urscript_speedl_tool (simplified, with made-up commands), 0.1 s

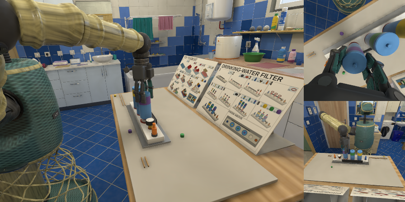R -47 263 715, 1 100 0, 47 -1 88, 54. Base. Camera 431, -2 37 93, 100 5 0

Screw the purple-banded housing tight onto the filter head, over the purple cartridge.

speedl(in_tool([-0.004, -0.003, 0.027, 0.00, 0.00, 0.00]), a=5)
rq_move(154)
set_base([0.000, 0.000, 0.00])
